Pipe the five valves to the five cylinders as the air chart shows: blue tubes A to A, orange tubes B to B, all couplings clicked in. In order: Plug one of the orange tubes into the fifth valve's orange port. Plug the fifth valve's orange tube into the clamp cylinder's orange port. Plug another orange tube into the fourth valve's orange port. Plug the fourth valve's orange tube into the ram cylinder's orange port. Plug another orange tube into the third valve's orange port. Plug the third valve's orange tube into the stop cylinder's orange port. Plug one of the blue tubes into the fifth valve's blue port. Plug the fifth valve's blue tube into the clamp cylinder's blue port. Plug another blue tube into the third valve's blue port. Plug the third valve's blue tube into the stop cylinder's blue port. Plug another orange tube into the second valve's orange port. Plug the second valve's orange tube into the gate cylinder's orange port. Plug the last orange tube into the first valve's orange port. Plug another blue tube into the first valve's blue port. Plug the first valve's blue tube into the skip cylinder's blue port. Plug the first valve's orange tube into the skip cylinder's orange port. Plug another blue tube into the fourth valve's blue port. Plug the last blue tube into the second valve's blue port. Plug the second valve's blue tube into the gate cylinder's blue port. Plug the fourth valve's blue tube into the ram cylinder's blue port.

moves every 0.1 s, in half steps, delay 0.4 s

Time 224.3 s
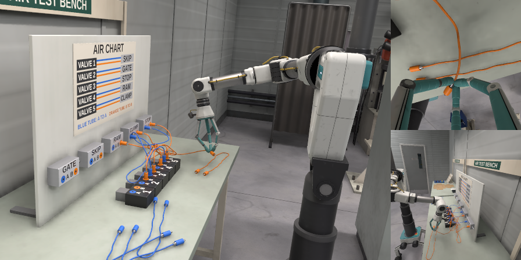C516 R530634654523595480590487542002t500489698i501501699m493505698e596536637

R498438494497480508500
R491404492495468512500
R485384489495460515500
R478372487493454516500
R472368482493450516500
R466368479493450516500
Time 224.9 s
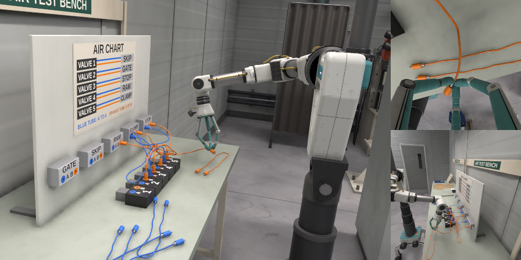C516 R530630654523595480588488545002t500489698i501501699m493505698e597535637

R462368474495450515500
R458370470495450515500
R455372465495448515500
R451376458496448517500e466476497
R447380453496448517500e461472497
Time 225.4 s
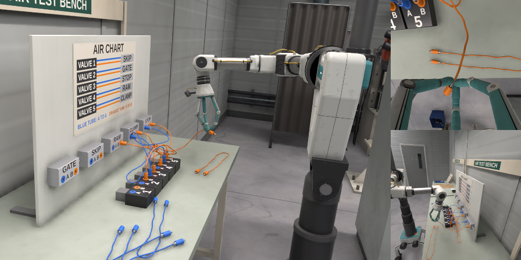C516 R525607652518597482572500570002t500489698i501501699m493505698e601529638

R445384447497450515500
R441388443497450515500
R437392438499450514500
R434396432499448514500e437468485
R435402427499448514500e439452484
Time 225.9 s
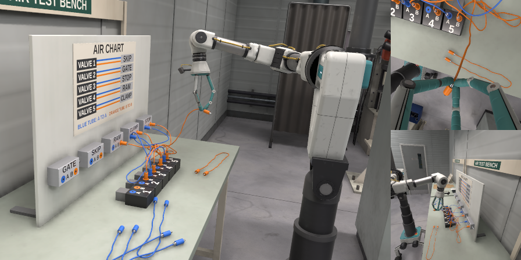C516 R515583646513598485543508590002t500489698i501501699m493505698e596525637

R433408421499448514500e442436481
R431412417499448514500e446428477
R430416412502448514500e445426473
R429422408502450514500e443436470
R430428405502450514500e445434466
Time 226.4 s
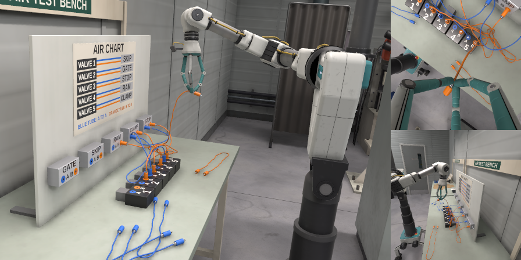C516 R502563634508599487509512599002t500489698i501501699m493505698e585519635

R428434401502450514500e440446464
R429440398503448513500e437452459
R430444394505448515500
R431450391505448515500
R431454388505448515500e437458451
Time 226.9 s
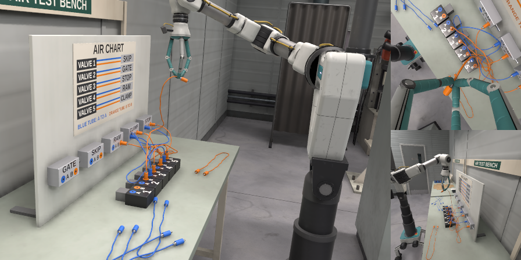C516 R488547618503599489473511596002t500489698i501501699m492505698e573505630

R431458385506448513500e438456445
R431462385506448513500e435460442
R431466382508448512500e432472439
R433472384508448512500e430478436
R433476381508448512500e433482434
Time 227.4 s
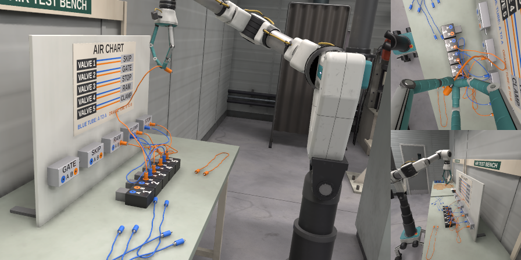C516 R474537598497600492441505581002t500489698i501501699m492505698e560496621

R434480380508448512500
R436482379509448511500
R436488379509450511500
R435494377511448509500
R435500377511448509500e438498411
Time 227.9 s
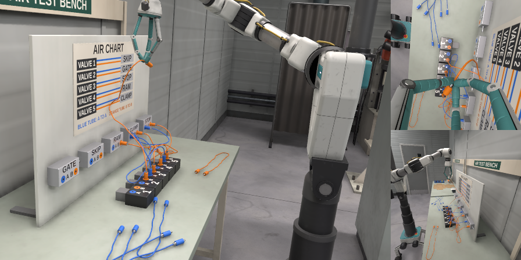C516 R459531576492600495417496555002t500489698i501501699m492505698e547489608

R437504377512448511500e442498410
R439512379512450511500e446502409
R442522379512450511500e450506411
R445538384513450510500
R449556388513448510500
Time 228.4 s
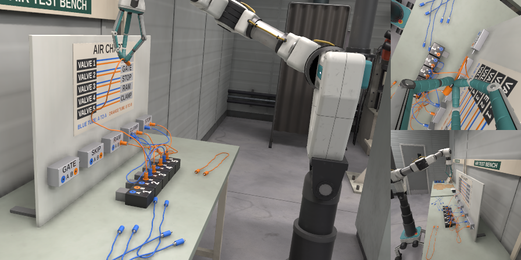C516 R446529553487599497403488522002t500489698i501501699m492505698e534488592

R459578403513448510500
R470596418513448510500
R485614439515450508500
R496624459515450508500
R510630475516450507500
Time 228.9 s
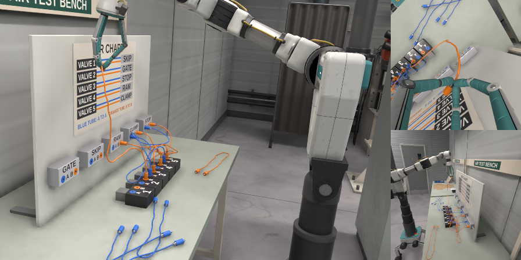C516 R434534530482598500403482487002t500489698i501501699m492505698e524489574

R520626486516452507500
R519592492511464504500
hold
hold
hold
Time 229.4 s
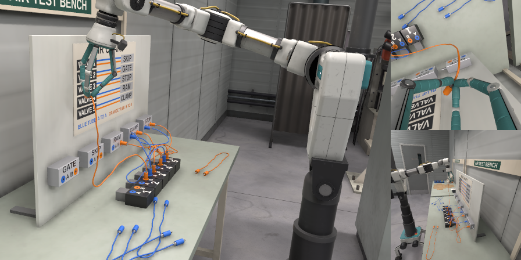C516 R429556519476597503414480453002t500489698i501501699m492505698e519500572

hold
R503498497
hold
hold
R514538498507484502500
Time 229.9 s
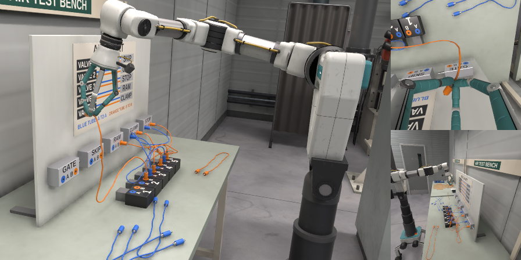C516 R431568518474596503423481439002t500489698i501501699m492505698e519506576

R526578499512470505500
R537614500517456504500
R541626502518452506500e510556539
R544628499520450504500e509556532
R546630498520450504500e510556531
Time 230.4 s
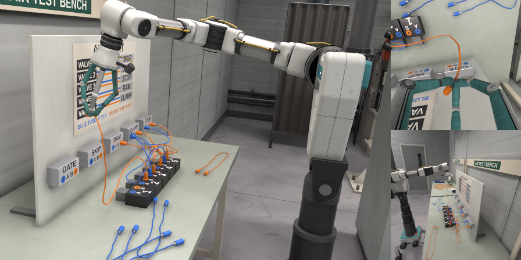C516 R431569518474596503424481438002t500489698i501501699m492505698e519507577

R540630498521450503500e504556520
R528628499520452504500e506556513
R508618503518458503500
R487600506515464503500
R469574510
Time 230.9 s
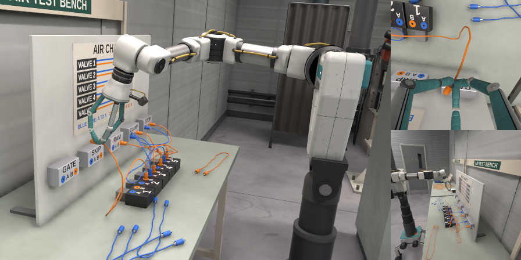C516 R438592519469595506447488416002t500489698i501501699m492505698e521517584

R461548510507486502500
R470522508
R484508503501498502500
hold
hold
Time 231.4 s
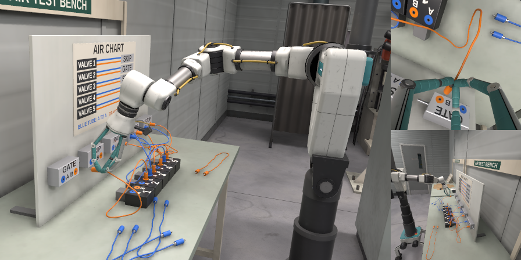C516 R439615520465593508472498404002t500489698i501501699m492504698e521527584

R500498497
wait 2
R493498501502500506500
R484500506503498513500
R477502509504496517500
R474502509504496517500
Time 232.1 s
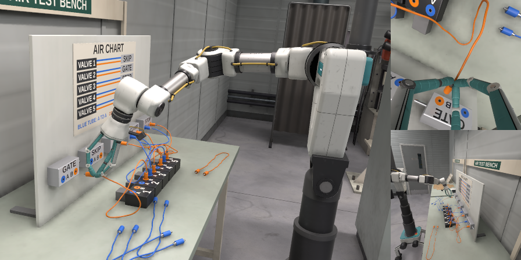C516 R435618521464593508474499403002t500489698i501501699m492504698e521529582

R477500507
R481498503
R483496501
R484498500
hold
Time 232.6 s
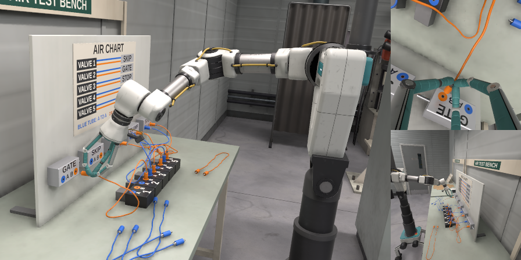C516 R431618523457590510476499403002t500489698i501501699m492504698e521530583

hold
hold
R497496500501500502500
hold
hold
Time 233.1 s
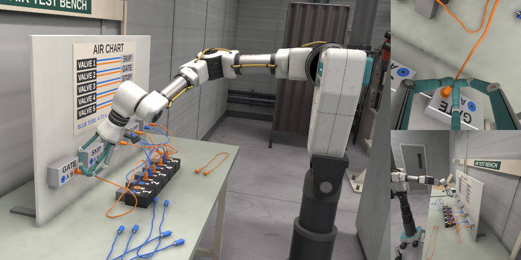C516 R427618524456589510476499403002t500489698i501501699m492504698e521531582

R491496502
R485494505
R480492507
R477492507
R480492507
hold
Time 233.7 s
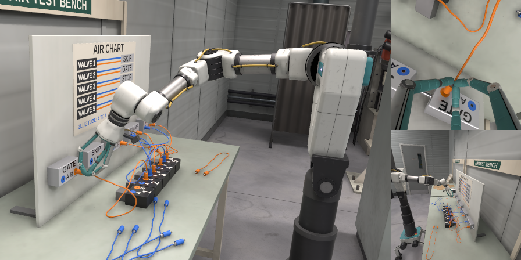C516 R427618524455589510476499403002t500489698i501501699m492505698e521531581

Ri486495495
hold
hold
hold
hold
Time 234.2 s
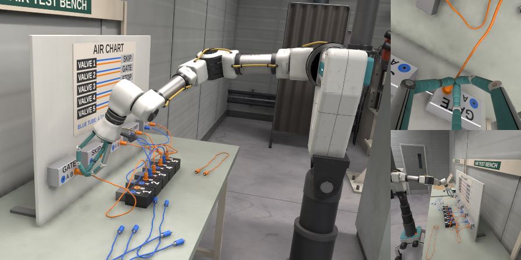C516 R425617524456589510476499403002t500490698i507501700m497504697e520531580

R491496505
R488496505
hold
hold
hold
R497498500
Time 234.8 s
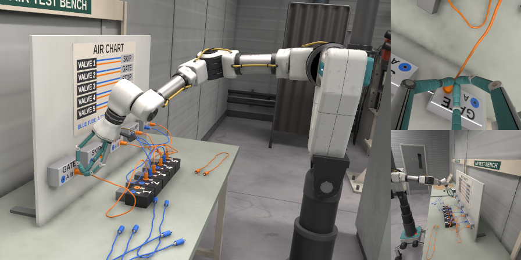C516 R424617524456589510476499403001t500490698i507501700m497503696e520531580

R503496497
R507496496
R510496497
hold
Ri489495496m503499499
Rt500503500i489495496m505498499
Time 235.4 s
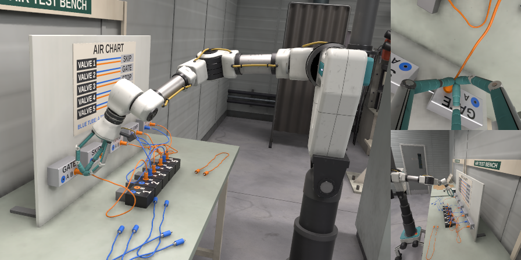C516 R424617524455589510476499403001t500490698i506501700m497503697e520531580

R503498497t500504499i488494495m507497498
Rt500501502i497499500m501501502
Rt500502501i500501500
Rm502500501
Rt500505500m504498500
Rt500495500i507503499m497502500
Rt500488500i511506499m492505500
Rt500483500i512506499m490506500
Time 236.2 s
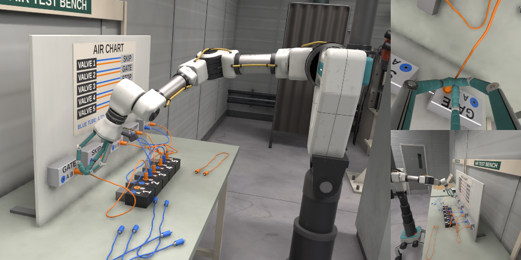C516 R425617524455589510476499403000t500492700i503502701m493504699e520531581

Rt500491500
Rt500498500
Rt500503500
Rt500502500
hold
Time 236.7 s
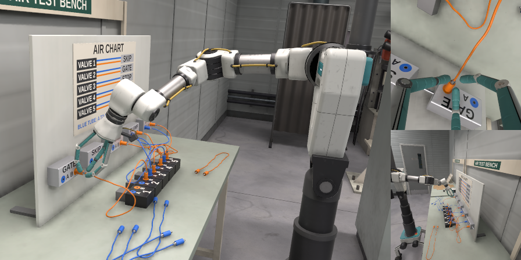C516 R425617524455589510476499403024t500479700i515509700m485508700e520531581

R506490498
R515476495
R529460491
R546446487
R567440480500500497500
R586436477498500491500
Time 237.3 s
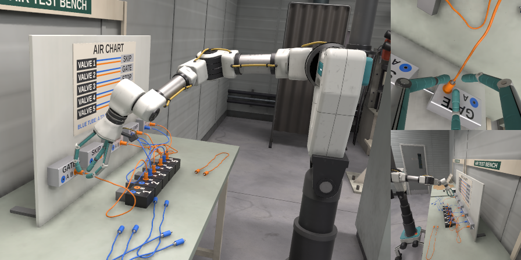C516 R425617524455589510476499403026t500481700i517510700m484509700e520531581

R597436475497500484500
R606440473495500478500e512454526
R610448472495500473500e511454522
R612452471494500471500
R612458471494500468500
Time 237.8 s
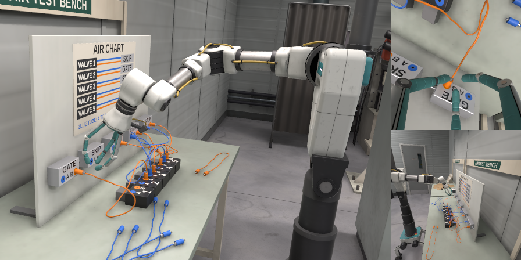C516 R435608522456589510476499403026t500481700i517510700m484509700e522526586

R609462470494500468500
R603468473494500471500
R590474476495500473500
R568482481496500480500
hold
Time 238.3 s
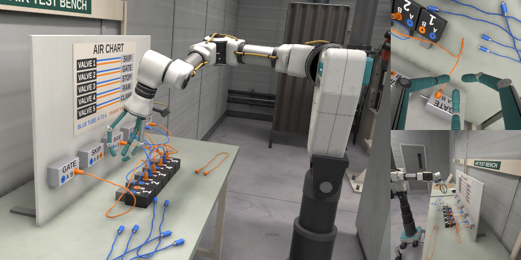C516 R456598517470595506476499403026t500481700i517510700m484509700e525518591

hold
hold
R503498497
hold
hold
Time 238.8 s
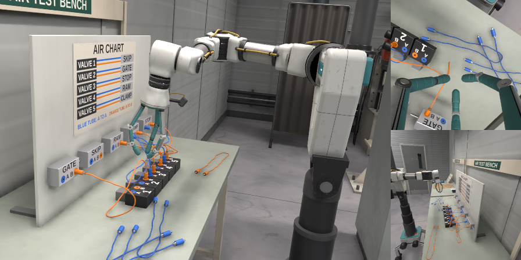C516 R473594513486599503476499403026t500481700i517510700m484509700e526515592

hold
hold
R502500496
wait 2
B499505500
B495516500
B489531500
B485543500
B484547500
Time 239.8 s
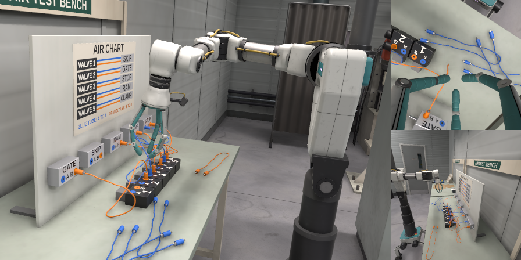C516 R474594513487599503476499403026t500481700i517510700m484509700e526516592

B487540500
B491524500
hold
hold
hold
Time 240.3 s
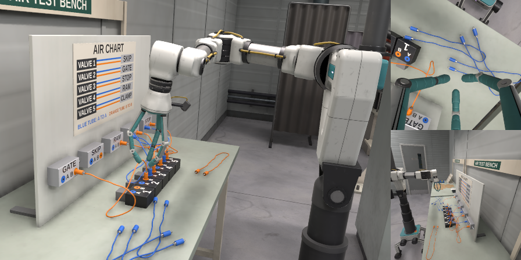C516 R476594493487599503476500403026t500481700i517510700m484509700e526515573

hold
hold
R500498484
hold
hold
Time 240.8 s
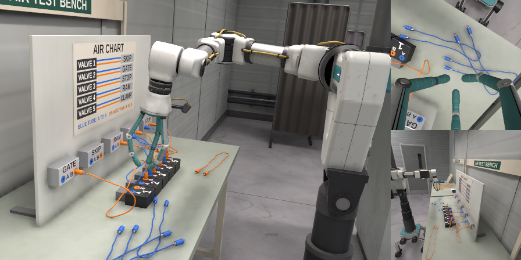C516 R477594492487599502476499403026t500481700i517510700m484509700e529516571

hold
hold
hold
hold
hold
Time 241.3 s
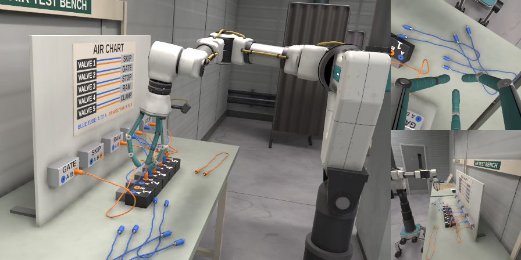C516 R476594489487599503476500403026t500481700i517510700m484509700e528516569

R510504521500498500500
R519510544497496500500
R530516575496494501500
R538522597494492502500
R544526613494492502500
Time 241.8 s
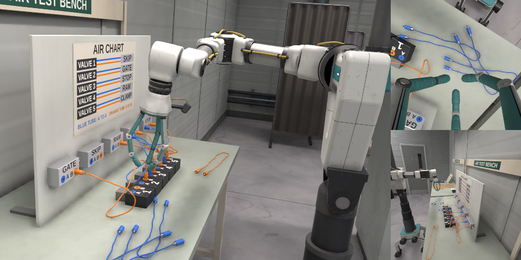C516 R477594490487599503476499403026t500481700i517510700m484509700e528516569

R547528623493492501500
R548530627494492500500
R548530630494490500500
R549530629494490500500
R549532629494490500500
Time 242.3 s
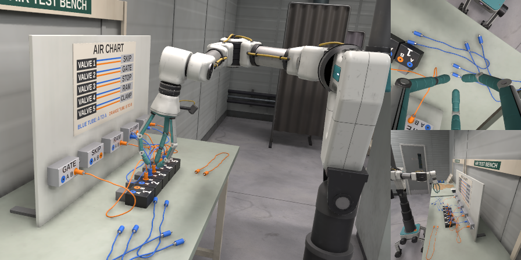C516 R482598506486599499481496402026t500481700i517510700m484509700e538519583

R549532629494492502500
R548532630494492502500
R549532632494492502500
R549530632494490500500
R551530630494490500500
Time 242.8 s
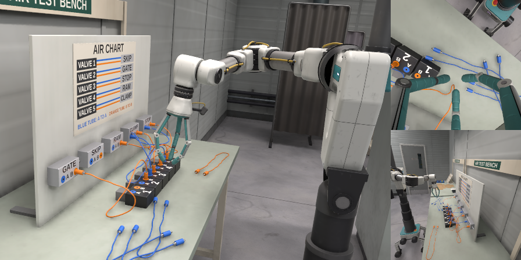C516 R491604532486599493487491401026t500481700i517510700m484509700e561523602

R548530630494490500500
R548532630494492502500
R548532630494492502500
R549532632494492502500
R549532629496490501500
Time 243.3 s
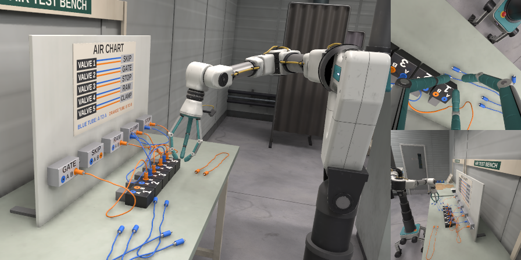C516 R500611558486598488493487401026t500481700i517510700m484509700e586526612

R549532629494490500500
R549534629494490500500
R548534630494492500500
R548534630494492502500
R549534629494492502500
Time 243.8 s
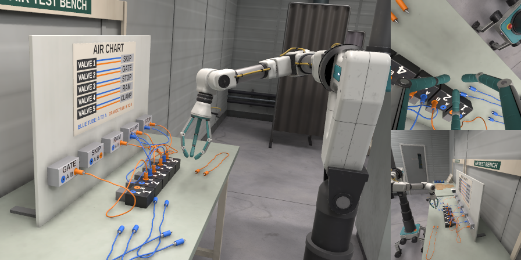C516 R509617583486597482499482402026t500481700i517510700m484509700e606526615

R549534629494490502500
R547534623496490501500
R542534611496490501500
R535532594496492501500
R530528575496494501500
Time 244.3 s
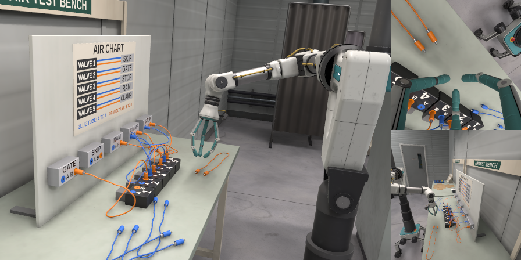C516 R518625609486596477505477403026t500481700i517510700m484509700e615526615

R519518547
R512508524500498500500
hold
hold
hold
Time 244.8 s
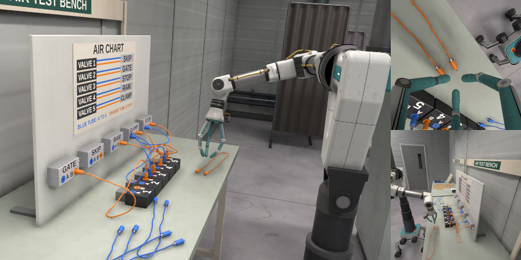C516 R525632629487595472511473404026t500481700i517510700m484509700e615527615

R503516497502502499500e494518500
R505536496502504499500
R505552496500506500500
R505558496500506500500
R505558496500508500500
R503558497
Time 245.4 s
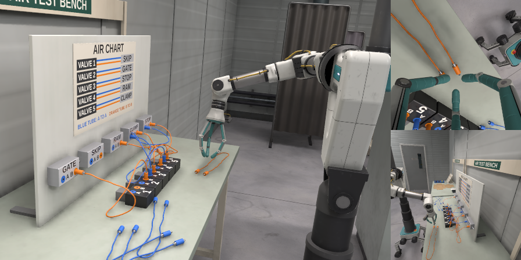C516 R526633631487595472512473404026t500481700i517510700m484509700e614527615

R503550497502508499500
R503540497
R503526497501506502500
hold
hold
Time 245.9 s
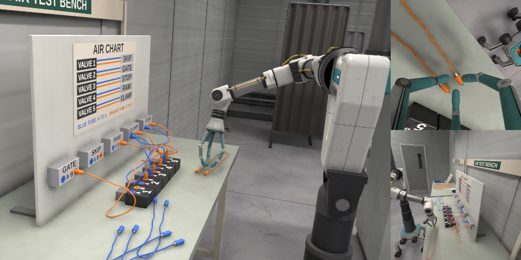C516 R527644631487595472507473404026t500481700i517510700m484509700e611532615

hold
hold
R502500496t500505500i495498500m505497500
R502502496
R502504496t500505500i495497500m505497500
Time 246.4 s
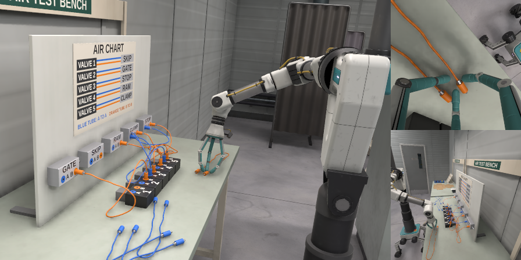C516 R527650631485595473504474404026t500481699i517510700m484509700e610533615

Rt500504500i496497500m505497500
R502502496t500504501i496497500m505497500
Rt500504501i500500499m501500500
Rt500504500i500500499m501501499
Rt500505500m501501499
